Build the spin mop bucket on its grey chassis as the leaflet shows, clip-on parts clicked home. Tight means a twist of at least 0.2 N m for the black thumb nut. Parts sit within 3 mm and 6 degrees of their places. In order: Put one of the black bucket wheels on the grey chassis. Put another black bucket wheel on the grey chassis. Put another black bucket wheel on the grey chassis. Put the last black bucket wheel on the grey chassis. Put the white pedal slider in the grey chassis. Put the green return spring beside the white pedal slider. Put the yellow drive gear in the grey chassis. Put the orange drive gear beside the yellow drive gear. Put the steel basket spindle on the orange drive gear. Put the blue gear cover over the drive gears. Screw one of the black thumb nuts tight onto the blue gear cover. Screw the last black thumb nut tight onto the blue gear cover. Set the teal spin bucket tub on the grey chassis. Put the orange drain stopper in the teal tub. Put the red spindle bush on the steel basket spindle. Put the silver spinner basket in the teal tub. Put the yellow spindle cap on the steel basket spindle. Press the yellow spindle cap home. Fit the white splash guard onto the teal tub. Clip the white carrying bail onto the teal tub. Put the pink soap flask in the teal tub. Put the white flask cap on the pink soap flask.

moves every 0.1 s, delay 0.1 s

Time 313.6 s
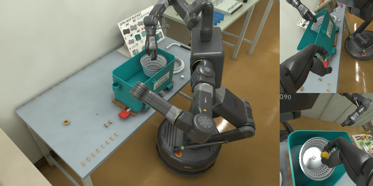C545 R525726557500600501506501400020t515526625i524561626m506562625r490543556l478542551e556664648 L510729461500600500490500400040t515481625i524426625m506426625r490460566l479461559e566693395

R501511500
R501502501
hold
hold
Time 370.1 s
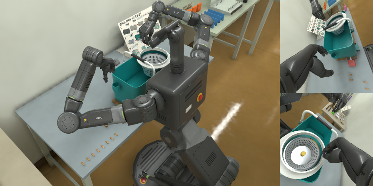C545 R516706572500600500432500427000t516543624i524552625m506549624r490541560l479540555e602681584 L465698486499600500473500404063t515492625i524414626m507414625r490460566l479460559e428702410

R515517540 L523474531500492499500
R513513533e506503499 L519478525500494500500
R510510525 L514483519500495500500
R505505513 L508490510
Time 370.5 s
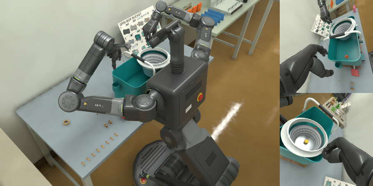C545 R522713588500600500431500428000t516543624i524552625m506549624r490542560l479540555e605684584 L473688498499600499484499401063t515492625i524414626m507414625r490460566l479460559e427691430

hold
hold
L499500498501500500500
hold
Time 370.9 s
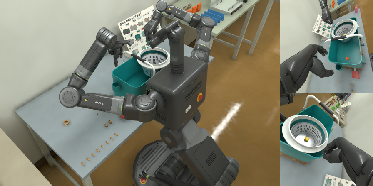C545 R522714591500600500431500428000t516543624i524552625m506549624r490542560l479540555e605685584 L474686500500600500486499401063t515492625i524414626m507414625r490460566l479460559e428688434

hold
hold
Rm499500501
R499499497 L500500496
hold
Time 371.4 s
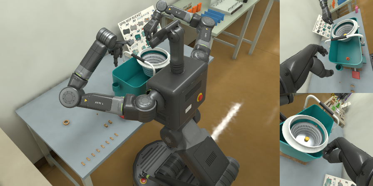C545 R522714591500600500431500428000t516543624i524552625m505549625r490542560l479540555e605685584 L474687500499600500486500401063t515492625i524414626m507414625r490460566l479460559e428688434

R499498498 L499499497
hold
hold
R500499498
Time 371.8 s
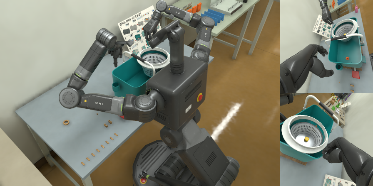C545 R522714590500600500431500428000t516543624i524552625m505549625r490542560l479540555e605685584 L474687500499600500486500401063t515492625i524414626m507414625r490460566l479460559e428688433

Rt500503499 B500498500
Rm501500500 B498494500
B496487500
B494480500
B492472500
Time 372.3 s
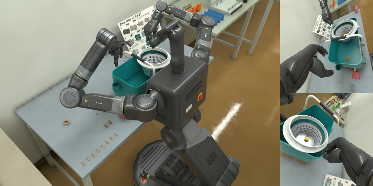C545 R523714591501600501431501428000t516543624i524552625m506549625r490542560l479540555e607685585 L475687501500600500486500401063t515492625i524414626m507414625r490460566l479460559e430688434

B490466499
B488459499
B487454499
B485449500
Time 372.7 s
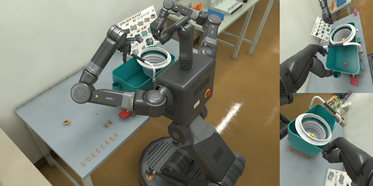C545 R535714599500600501430501428000t516543624i524552625m506549625r490542560l479540555e619685592 L487687508500600500485500401063t515492625i524414626m507414625r490460566l479460559e441688442

B484444500
B482440499
B481436499
B480434499
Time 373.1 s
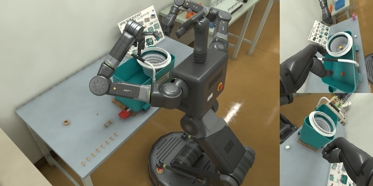C545 R555714612501600500430501428000t516543624i524552625m506549625r490542560l479540555e639685605 L507687521500600500485500401063t515492625i524414626m507414625r490460566l479460559e461688455

B480431500
B480431499
B480429499
B479429499
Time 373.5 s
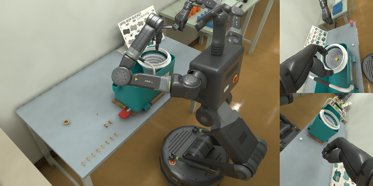C545 R580714627500600500430501428000t516543624i524552625m506549625r490542560l479540555e663685621 L532687537499600500485500401063t515492625i524414626m507414625r490460566l479460559e485688471

B479430500
B480431499
B481435499
B481437499
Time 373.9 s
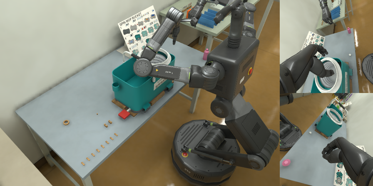C545 R606714644500600500430500428000t516543624i524552625m506549625r490542560l479540555e689685637 L557686554499600500485500401063t515492625i524414626m507414625r490460566l479460559e510688487

B482441500
B484444499
B486449499
B487455499
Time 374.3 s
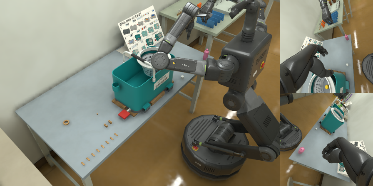C545 R627714657500600500430500429000t516543624i524552625m506549625r490542560l479540555e710684650 L579687567499600500485500401063t515492625i524414626m507414625r490460566l479460559e532689501

B489461500
Rm499501500 B490467500
B492474500
B494481500
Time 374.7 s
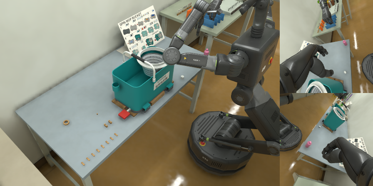C545 R642714667500600500430500429000t516543624i524552625m506549625r490542560l479540555e725684660 L593687577499600500485500401063t515492625i524414626m507414625r490460566l479460559e547689511

B497488500
Rm501500500
hold
Ri499497499
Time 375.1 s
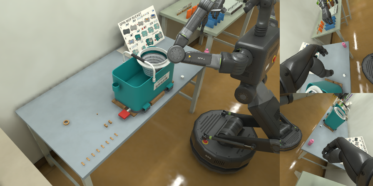C545 R647714670500600500430500429000t516543624i524552625m505550625r490542560l479540555e730684663 L599687580499600500485500401063t515492625i524414626m507414625r490460566l479460559e551689514

hold
hold
hold
hold
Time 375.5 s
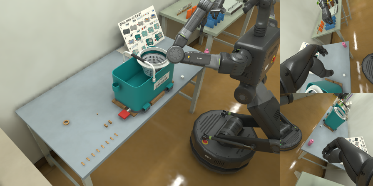C545 R647714670500600500430501429000t516543624i524551625m506550625r490542560l479540555e730685663 L598687580499600500485500401063t515492625i524414626m507414625r490460566l479460559e551688514

hold
hold
L505508507500499500500
L512518516500498500500
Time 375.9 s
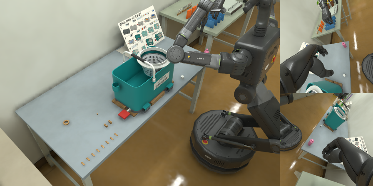C545 R647714670500600500430500429000t516543624i524551625m506550625r490542560l479540555e730685663 L598687580499600500485500401063t515492625i524414626m507414625r490460566l479460559e551688514

L518528525500498500500
L520532529500497500500
Rt500502498m500499500 L522534531501497500500
L522533531501496500500
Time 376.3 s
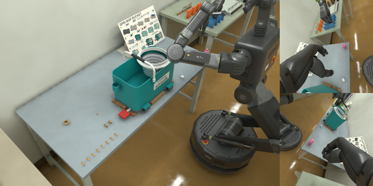C545 R647714670500600500430501429000t516543624i524551625m506550625r490542560l479540555e730685663 L604697590500600499488499401063t515492625i524414626m507414625r490460566l479460559e553692522

L522534531501496500500
Rt500503499 L522534531501496500500
L522534531501496500500
L521534531501496500500
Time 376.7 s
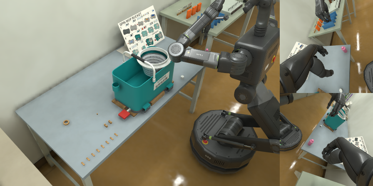C545 R647714670500600500430501429000t516542623i524551625m506549624r490542560l479540555e730685663 L613711603500600500493500400063t515492625i524414626m507414625r490460566l479460559e557698534

L521534530500496500500
L521533530500496500500
L522534531501496500500
L521534531501496500500
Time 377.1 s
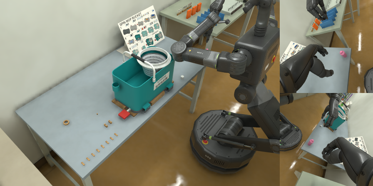C545 R647714670500600500430501429000t516542623i524551625m506549624r490542560l479540555e730684663 L621725616500600499499499400063t515492625i524414626m507414625r490460566l479460559e564705545

L521536529501496500500
L519537527501496500500
L516538522501497500500
L512537517501497500500e515517509
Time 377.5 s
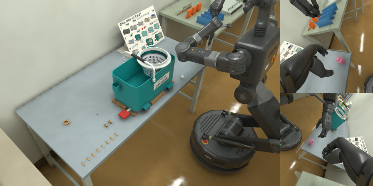C545 R647714670500600500430501429000t516542623i524551625m506549624r490542560l479540555e730684663 L630740629499600500504500400063t515492625i524414626m507414625r490460566l479460559e572712554

L507532509e509514504
L502525504
L501514500
hold
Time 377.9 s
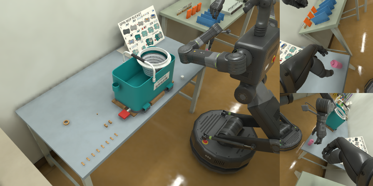C545 R647714670500600500430501429000t516542623i524551625m506549624r490542560l479540555e730685663 L633754634499600500507500400063t515492625i524414626m507414625r490460566l479460559e577719556

hold
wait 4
L499498499
Rt500504499
hold
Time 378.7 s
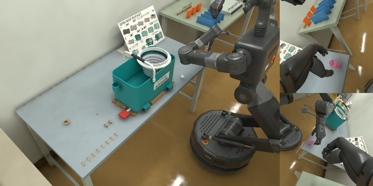C545 R647714670500600500430500429000t516542623i524551625m506549624r490542560l479540555e730685663 L633755634499600500507500400063t515492625i524414626m507414625r490460566l479460559e577719556

hold
L501508498t500494500i500504500m500505500
L502517498
L502523498t500494500i500504500m500505500
L501522498t500496500i500505500m500505500
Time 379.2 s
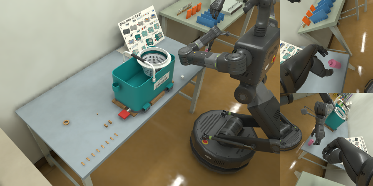C545 R647714670500600500430500429000t516542624i524551625m506549625r490542560l479540555e730685663 L633758634500600500507500400056t515488625i524417626m507418625r490460566l479460559e577721556

L500517498t500496500m500505500
L500511499i500505500m500505500
L500505499t500496500i500505500m500505500
Lt500496500i500506500m500505500
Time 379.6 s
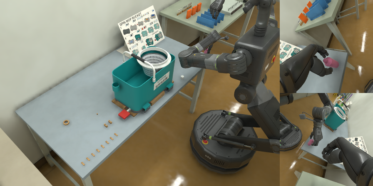C545 R647714670500600500430500429000t516542624i524551625m506549625r490542560l479540555e730685663 L634766634499600500507500400046t515483625i524422626m507424625r490460566l479460559e578726554

Lt500496500i500506500m500505500
Lt500496500i500506500m500505500
Lt500495500i500506500m500505500
Lt500495500i500506500m500505500
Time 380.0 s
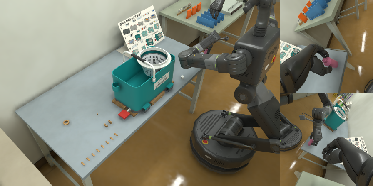C545 R647714670500600500430500429000t516542624i524551625m506549625r490542560l479540555e730685663 L634767634500600500507500400034t515479625i524429626m507430625r490460566l479460559e578726554

Rt500503499 Lt500499500i500502500m499500500
Lt500494499i500503499m500501499
Lt501489497i499505498m500503498r500500498l500500498
Lt501487497i499506498m500505498r500500497
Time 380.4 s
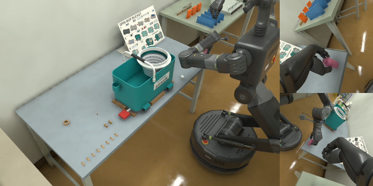C545 R647714670500600500430500429000t516542624i524551625m506549625r490542560l479540555e730685663 L634766634499600500507500400031t515478625i524432626m506432625r490460566l479460559e578726554

Lr500500497l501500497
Li499508499m500506499r500500497
Lr500500497l501499498
Li499508498r500500497l500499498
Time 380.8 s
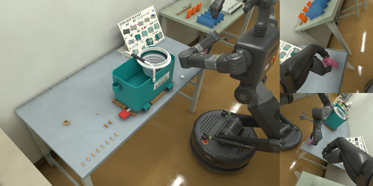C545 R647714670500600500430500429000t516542624i524551625m506549625r490542560l479540555e730685663 L634767634499600500507500400030t515477624i524432626m506432625r490460562l479460556e578726554

hold
L500492499i499507498r500499497l500500498
L500479499
Ri499498500 L499464498l500499498e497479507
